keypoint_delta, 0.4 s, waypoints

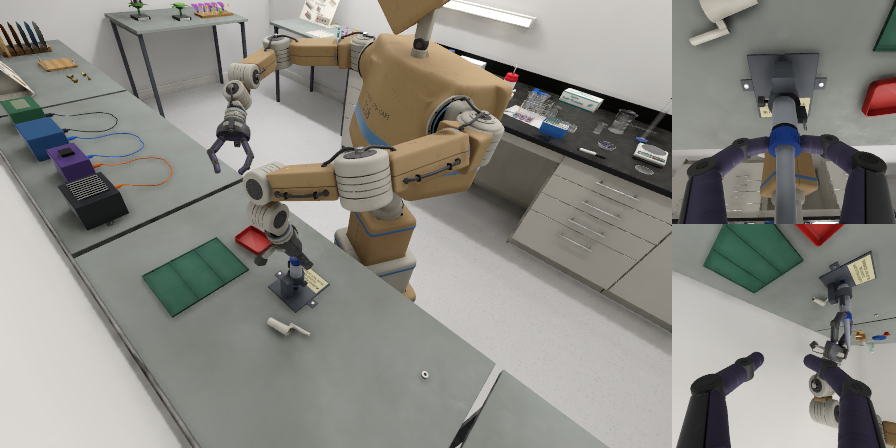R -242 529 759, 4 50 -87, 100 0 5, 46, tips 0 -32 146, 0 31 146. L -39 680 578, 25 93 28, -75 0 67, 26, tips 0 22 129, 0 -20 130. Base. Camera 808, 6 68 73, 100 -9 0

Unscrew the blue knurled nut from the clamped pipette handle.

R500500500496500499505500500t500500499i500499500 L539500490420501480411501558t500492497i500513494 B500500500
